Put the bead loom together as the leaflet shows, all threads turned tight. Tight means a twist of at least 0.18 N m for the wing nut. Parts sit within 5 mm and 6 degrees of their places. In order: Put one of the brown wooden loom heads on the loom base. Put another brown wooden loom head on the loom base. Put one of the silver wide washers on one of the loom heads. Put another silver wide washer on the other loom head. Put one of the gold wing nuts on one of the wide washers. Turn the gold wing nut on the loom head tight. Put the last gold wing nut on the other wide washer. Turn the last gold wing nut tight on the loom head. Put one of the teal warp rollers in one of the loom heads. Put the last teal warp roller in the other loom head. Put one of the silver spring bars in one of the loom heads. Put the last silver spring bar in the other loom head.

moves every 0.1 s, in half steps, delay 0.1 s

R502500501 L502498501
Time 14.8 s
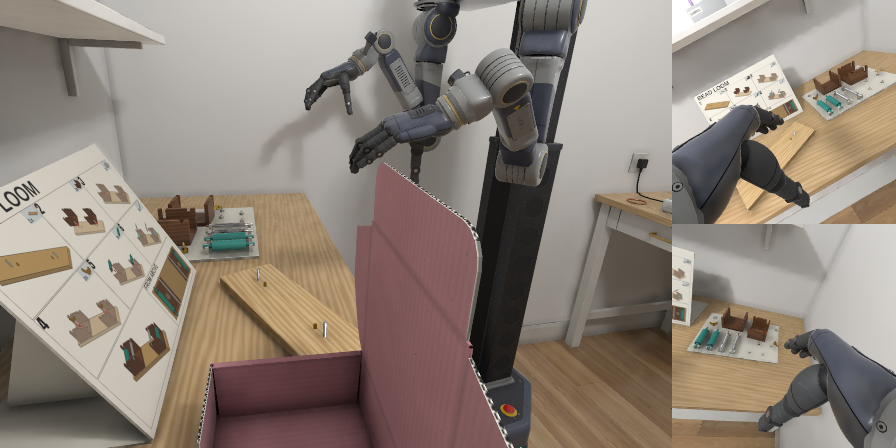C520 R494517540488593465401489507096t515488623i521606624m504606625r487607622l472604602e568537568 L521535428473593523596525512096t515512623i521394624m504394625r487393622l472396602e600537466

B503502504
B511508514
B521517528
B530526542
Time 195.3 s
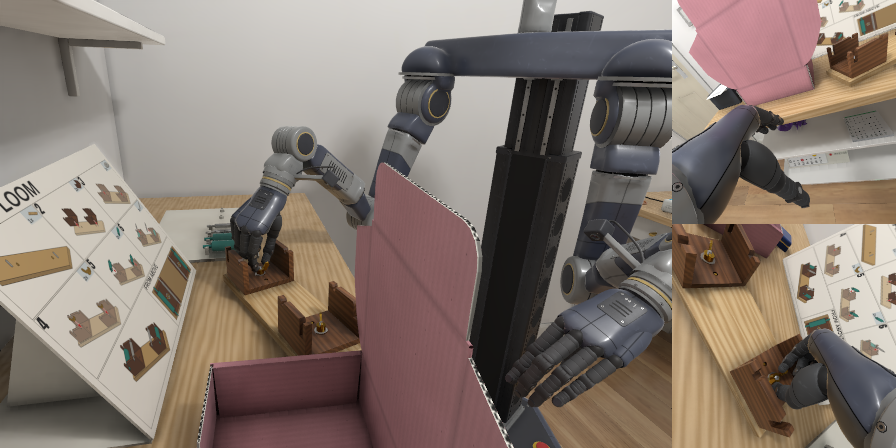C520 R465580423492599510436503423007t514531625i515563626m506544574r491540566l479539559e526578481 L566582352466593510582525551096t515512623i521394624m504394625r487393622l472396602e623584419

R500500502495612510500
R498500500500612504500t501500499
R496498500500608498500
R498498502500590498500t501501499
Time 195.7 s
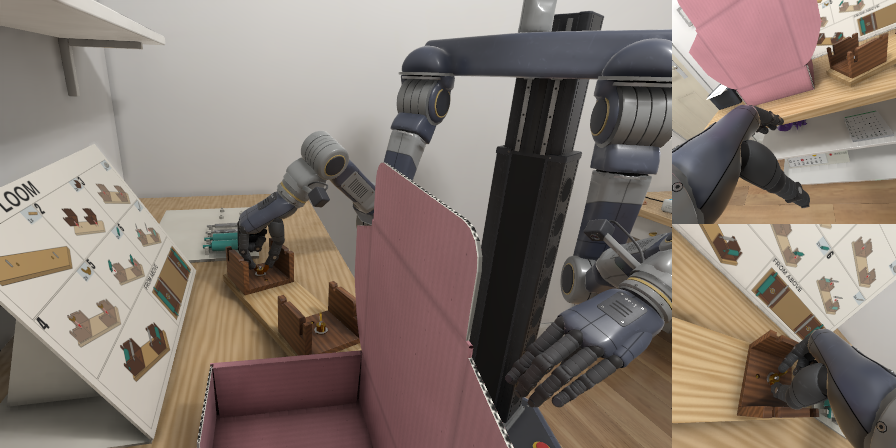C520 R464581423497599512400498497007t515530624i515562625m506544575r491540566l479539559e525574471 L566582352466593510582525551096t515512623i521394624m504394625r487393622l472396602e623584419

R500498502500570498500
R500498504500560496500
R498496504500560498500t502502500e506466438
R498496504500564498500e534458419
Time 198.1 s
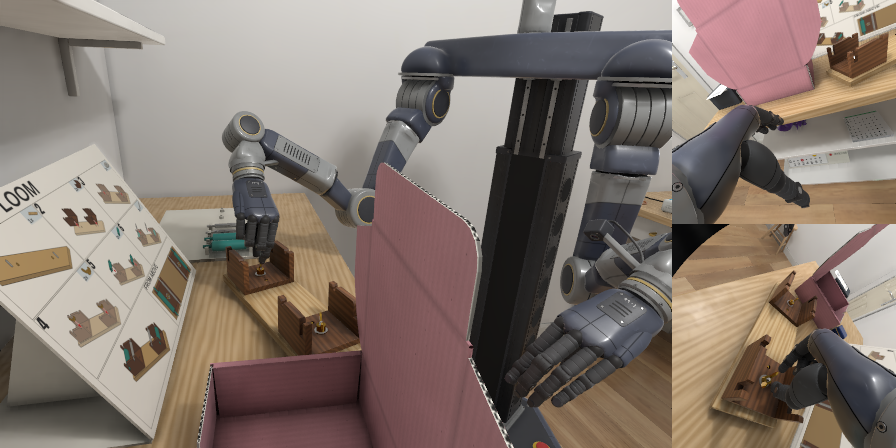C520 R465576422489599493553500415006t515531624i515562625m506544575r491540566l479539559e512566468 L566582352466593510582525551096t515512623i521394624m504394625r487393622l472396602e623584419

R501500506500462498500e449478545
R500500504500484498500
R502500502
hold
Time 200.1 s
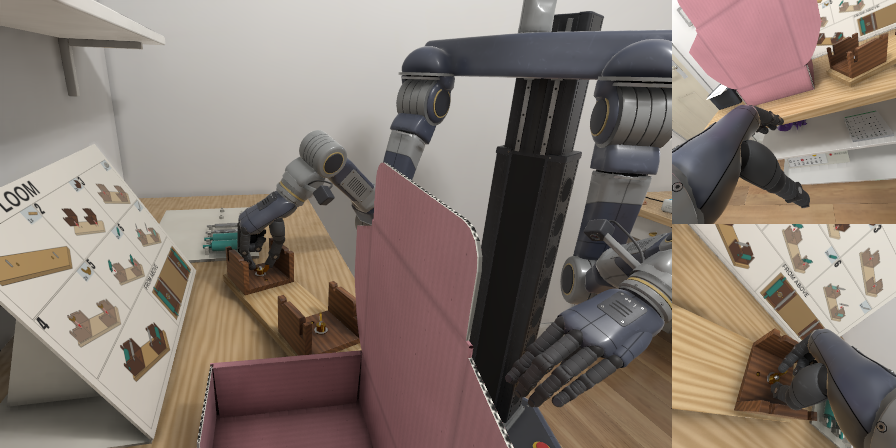C520 R465581423495599511403497476007t515531624i515562626m506544575r491540566l479539559e527577477 L566582352466593510582525551096t515512623i521394624m504394625r487393622l472396602e623584419

R498498502500580498500
R500498502500564496500
R498498502500560496500e500468446
R498498504498562498500e528462426
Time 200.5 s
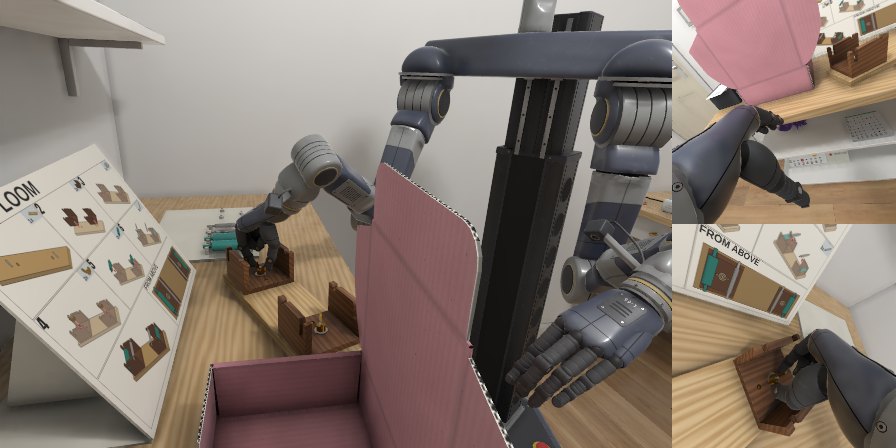C520 R465581423504599511408499539007t515531625i515562625m506544575r491540566l479539559e523570464 L566582352466593510582525551096t515512623i521394624m504394625r487393622l472396602e623584419

R500498504500566500500e545452412
R500498502500568500500t502503500e539438412
R502498500500526500500e536462447
R502496500500454500500
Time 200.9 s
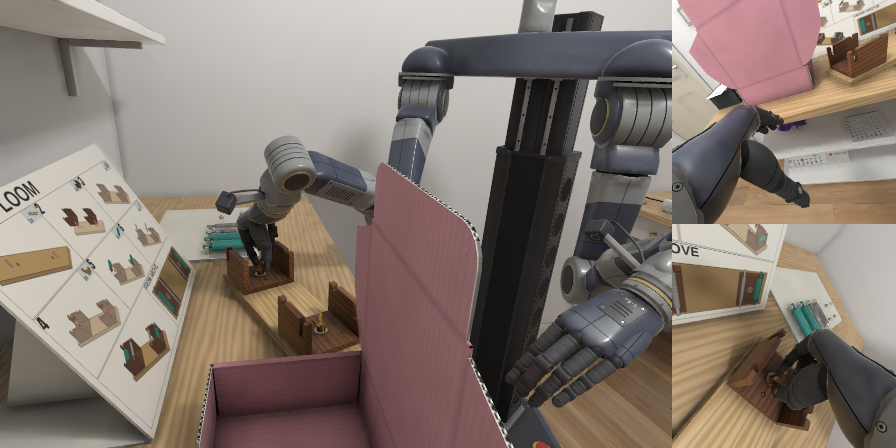C520 R464580423510599507438500578008t515530625i515562625m506544575r491540566l479539559e530559447 L566582352466593510582525551096t515512623i521394624m504394625r487393622l472396602e623584419

R502492502502406502500t502502499
R504486502502390504500t501501499
R504484502501388506500t499499500
R504484502501388506500
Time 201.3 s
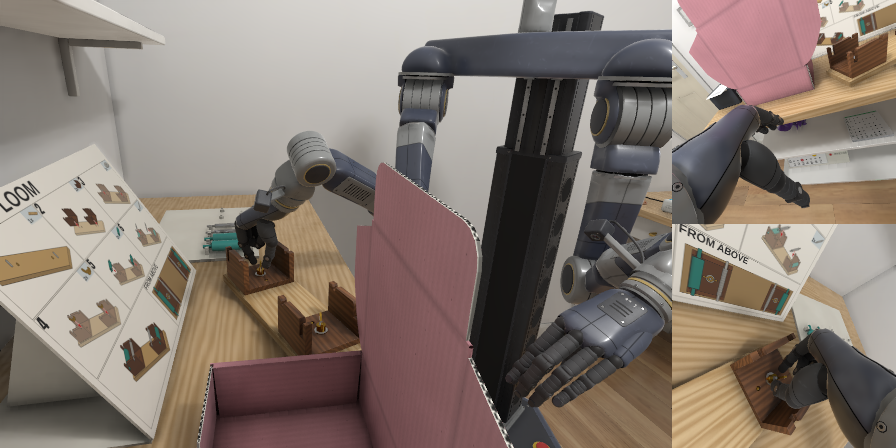C520 R465579423503599512406499533005t517533624i515562625m506544575r491540566l479539559e538568454 L566582352465593510582525551096t515512623i521394624m504394625r487393622l472396602e623584419

R504488502500388502500
R502492502503388494500
R500496502505390490500t499500500
R500498502505390490500
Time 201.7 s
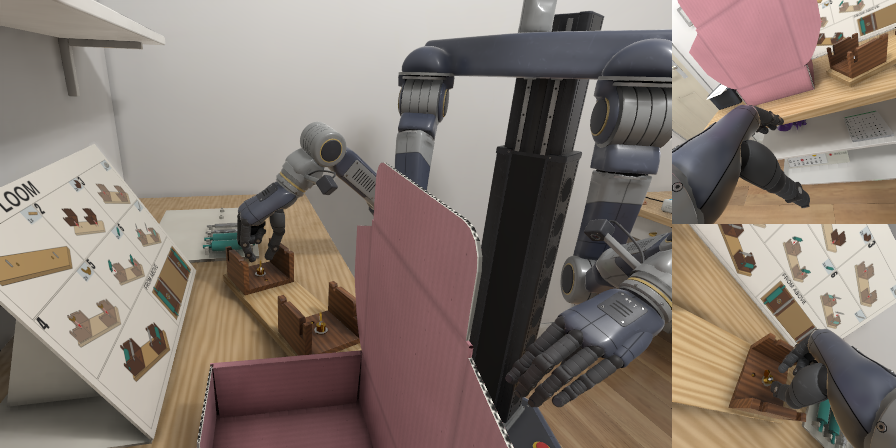C520 R465576423493599511413499451006t516532625i515562625m506544575r491540566l479539559e538575466 L566582352465593510582525551096t515512623i521394624m504394625r487393622l472396602e623584419

R502498502503388494500e452484493
R502500504496388500500
R501500506492388499500
R501498506494388497500
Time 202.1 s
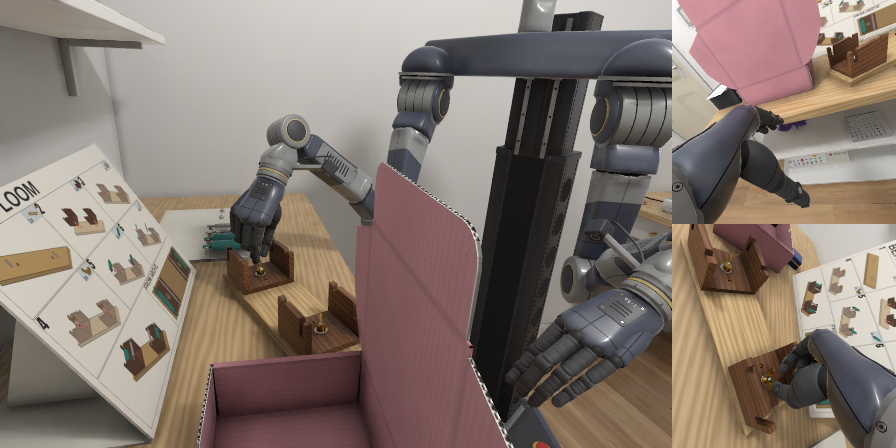C520 R465576422488599506479503402006t515532625i515562625m506544575r491540566l479539559e528572466 L566582352465593510582525551096t515512623i521394624m504394625r487393622l472396602e623584419

R499498506496402498500
R500498504498426498500e436472516
R502496502500444500500e435484548
R502498504500450500500e433482564
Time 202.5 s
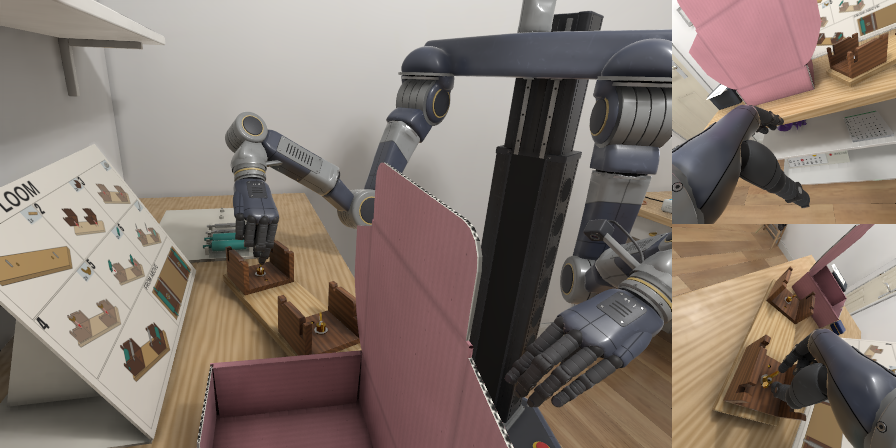C520 R465576422489599494553500415006t515532625i515562625m506544575r491540566l479539559e510565470 L566582352466593510582525551096t515512623i521394624m504394625r487393622l472396602e623584419

R501500506500454498500e440476556
R500500504500472498500
hold
hold
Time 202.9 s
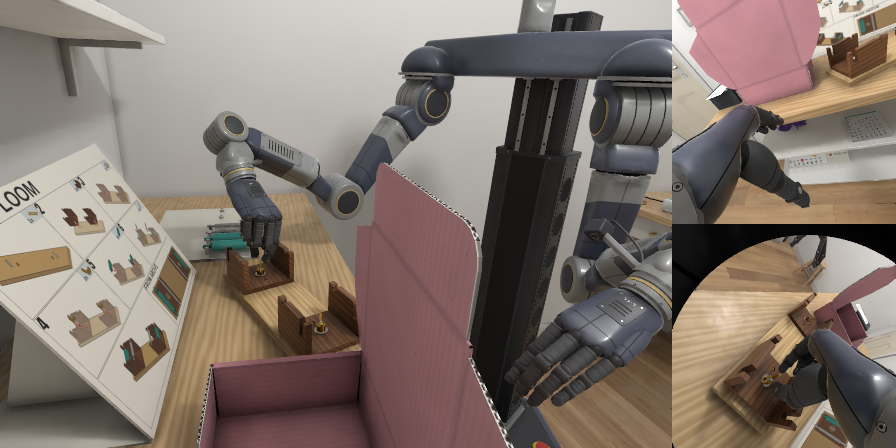C520 R465576423491599492574501432006t515532625i515562625m506544575r491540566l479539559e502562477 L566582352466593510582525551096t515512623i521394624m504394625r487393622l472396602e623584419

hold
R502516502e498504516
R502530502500508500500e503512526
R502522500500548500500e530534525
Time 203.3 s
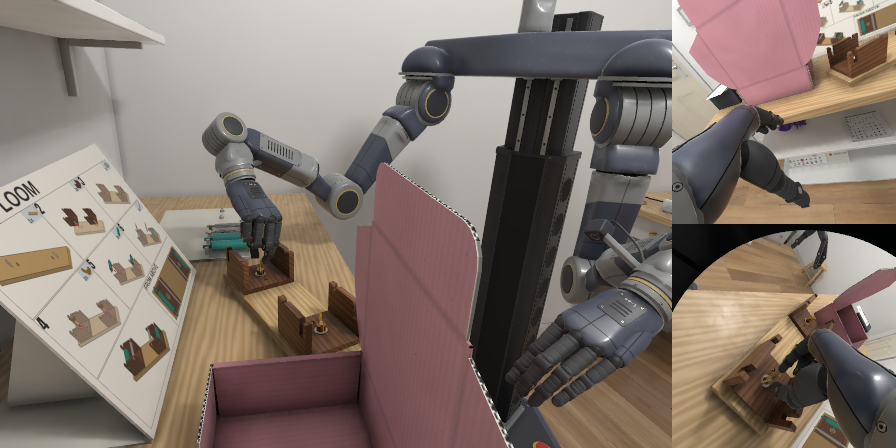C520 R465579423491599492573501432006t515532625i515562625m506544575r491540566l479539559e503563480 L566582352466593510582525551096t515512623i521394624m504394625r487393622l472396602e623584419

R502506498500592500500
R502500498500612500500
R502498498502616500500t501500500
R500498498506616501500
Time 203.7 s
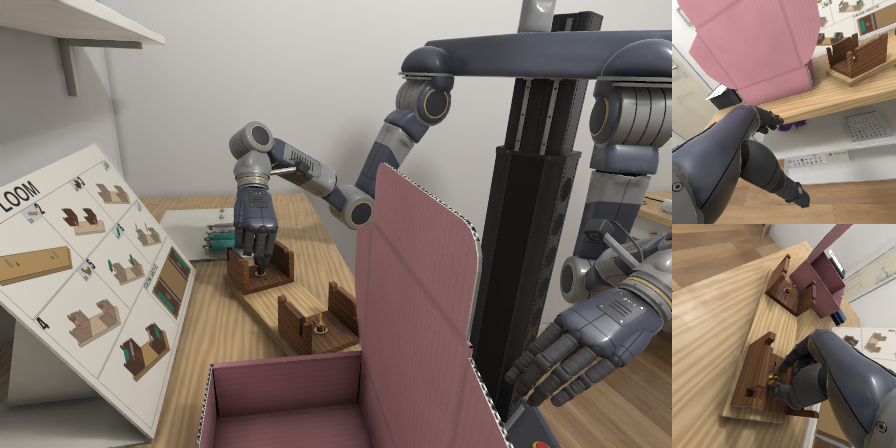C520 R465581423488599498525501403007t514531625i515562625m506544575r491540566l479539559e513572483 L566582352466593510582525551096t515512623i521394624m504394625r487393622l472396602e623584419

R498500498506616499500
R500500498500618502500
R500500500495618508500t502501500e542512478
R498500500495616510500
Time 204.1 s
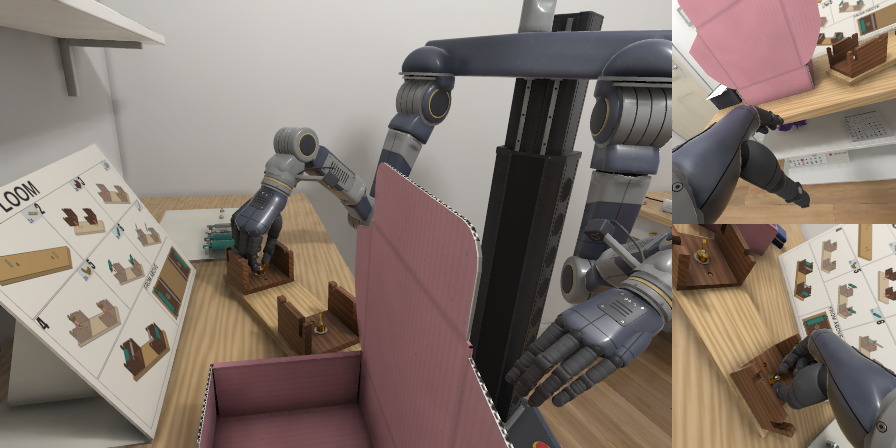C520 R465581423492599510440503420007t513531625i515562626m506543574r491540566l479539559e524577482 L566582352466593510582525551096t515512623i521394624m504394625r487393622l472396602e623584419

R498500500497616508500t503501500
R498500500500618504500
R498498500500610498500
R500498500502568496500
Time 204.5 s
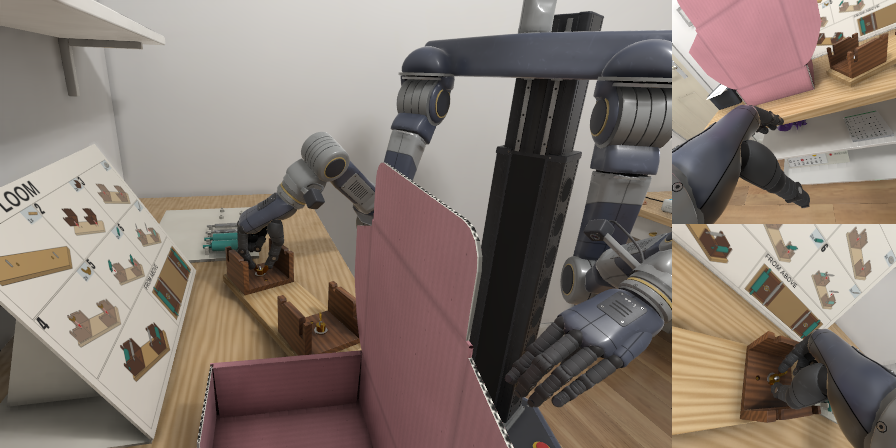C520 R464581423498599511400497506007t515531625i515562625m506544575r491540566l479539559e525573469 L566582352466593510582525551096t515512623i521394624m504394625r487393622l472396602e623584419

R502498502502524496500t503501499
R502498502
Rt502501499
hold
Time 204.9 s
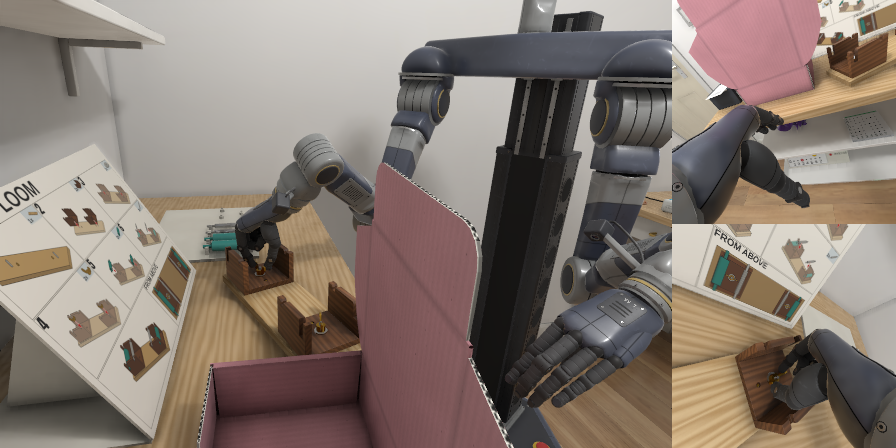C520 R464581423502599512403499525007t516531624i515562625m506544575r491540566l479539559e524572466 L566582352466593510582525551096t515512623i521394624m504394625r487393622l472396602e623584419

R502498502500508500500
R500498502500532500500t501501500
R498500502500554498500
R496498504498564498500t500502500e513462435
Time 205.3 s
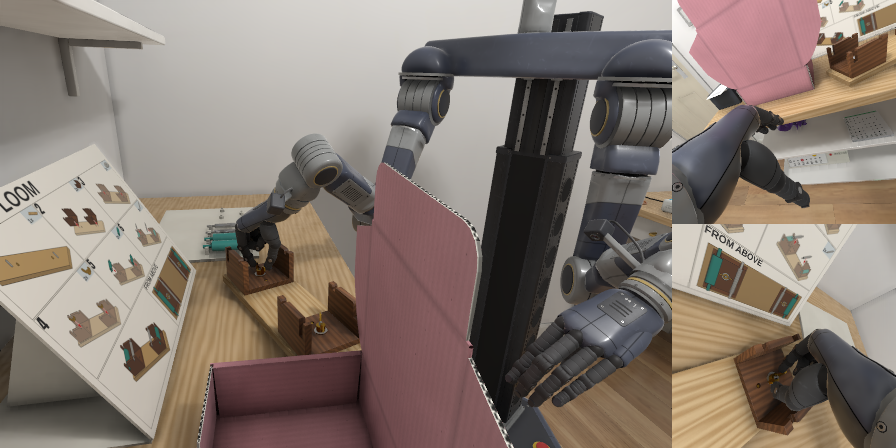C520 R464581423504599511409499541007t516531624i515562625m506544575r491540566l479539559e523568462 L566582352466593510582525551096t515512623i521394624m504394625r487393622l472396602e623584419

R497498506498568500500e541452414
R502500504500570500500e544438408
R502500502502558500500i500501500e525440428
R502500502502528500500t502504500
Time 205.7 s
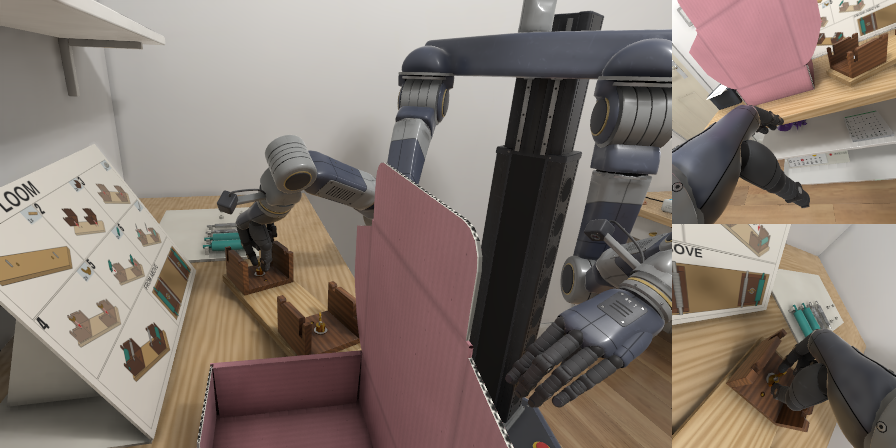C520 R464580423510599507440500580008t515530624i515563626m506544575r491540566l479539559e531557444 L566582352466593510582525551096t515512623i521394624m504394625r487393622l472396602e623584419

R502500502500508500500
Rt502503500i500499500
Rt502503499
hold
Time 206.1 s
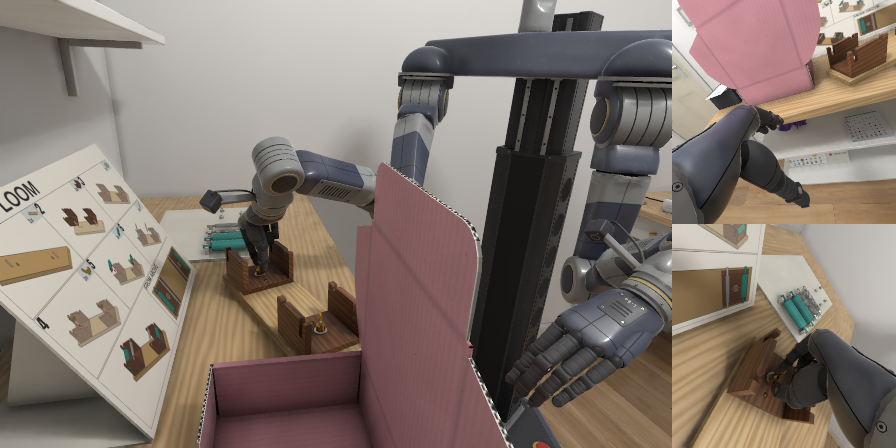C520 R464580423510599506447500585007t515531625i516563626m506544575r491540566l479539559e531556443 L566582352466593510582525551096t515512623i521394624m504394625r487393622l472396602e623584419

R500500502500474500500t502500499i499501499e517514506
R500496502500430500500
R502490502500398502500t501499500
R504486500502390504500t500498500
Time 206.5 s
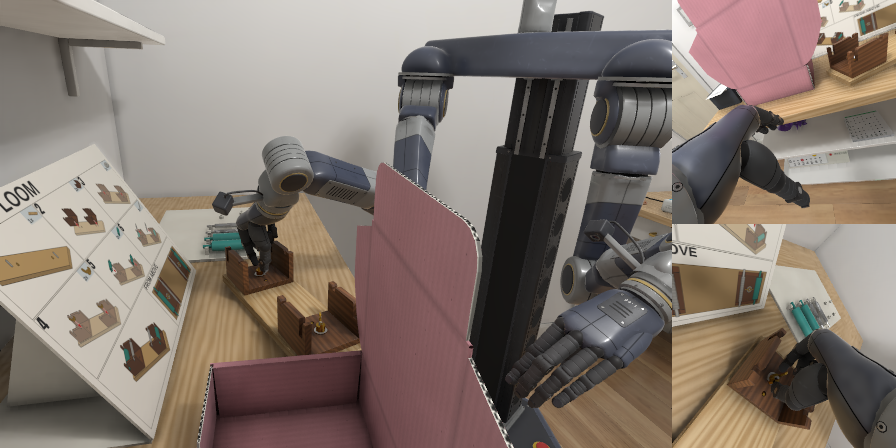C520 R464580423508599510421500561007t516531624i515564625m506544575r491540566l479539559e537564450 L566582352466593510582525551096t515512623i521394624m504394625r487393622l472396602e623584419

R506484501502388504500t499498501i500501501
R506484501501388506500
R504486502500390502500t499499500
R502492504503390494500
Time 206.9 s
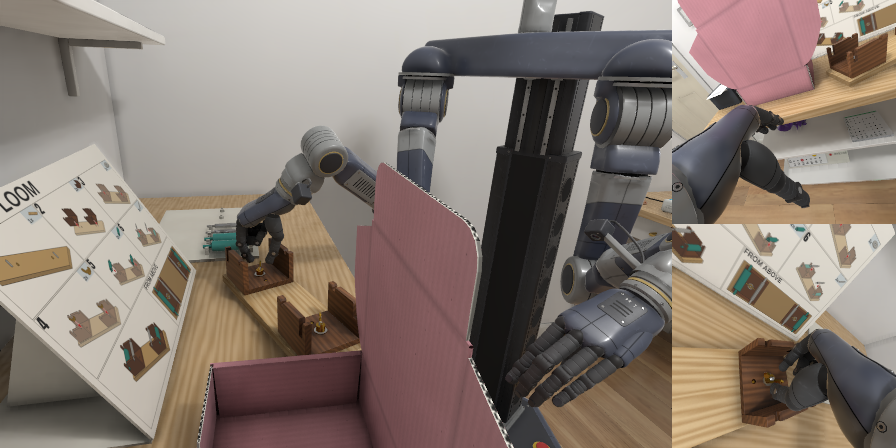C520 R465577423496599512400497491010t516529625i515565626m506544575r491540566l479539559e540573461 L566582352465593510582525551096t515512623i521394624m504394625r487393622l472396602e623584419

R500496502505390490500
R500500502507390491500e458488496
R502500502503388494500
R502498504496388498500
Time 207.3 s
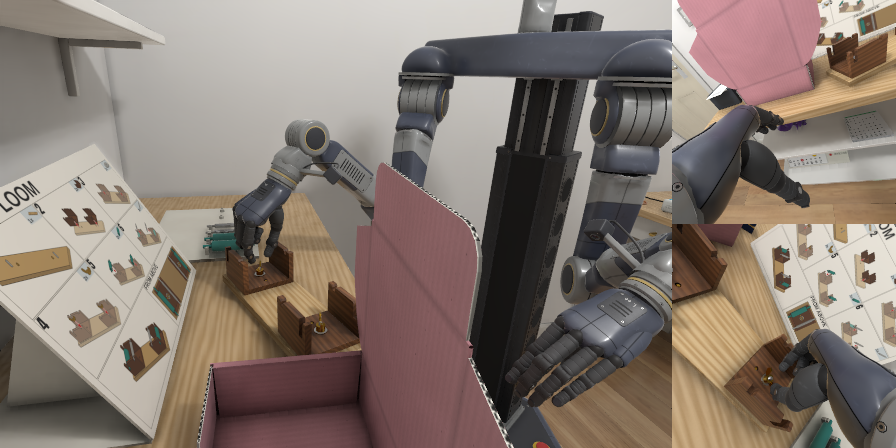C520 R465576423492599511440504420011t515529624i515565626m506544575r491540566l479539559e534574465 L566582352465593510582525551096t515512623i521394624m504394625r487393622l472396602e623584419

R501498506494390499500
R501500506494388499500
R499500506496402498500
R500498504498428498500e436472516
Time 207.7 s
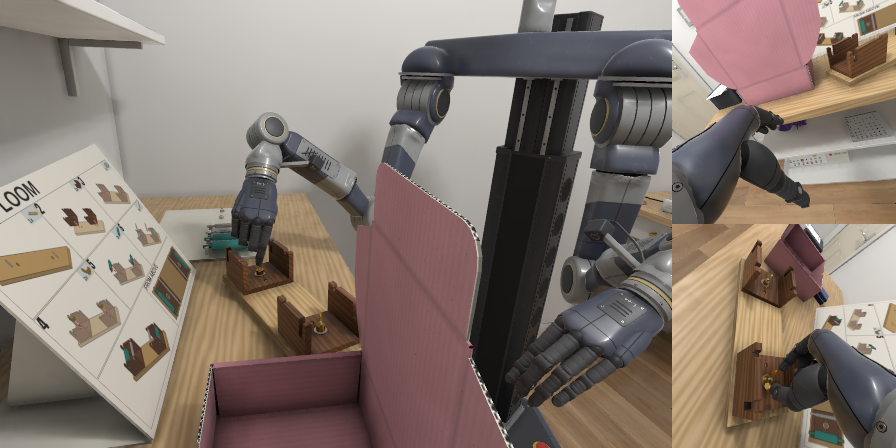C520 R465576423487599499520501402011t515529624i515565626m506544575r491540566l479539559e521569465 L566582352465593510582525551096t515512623i521394624m504394625r487393622l472396602e623584419

R500496502498444498500e433484549
R502498504500450498500e431484565
R501500506500456498500e440478556
R500500504500474498500
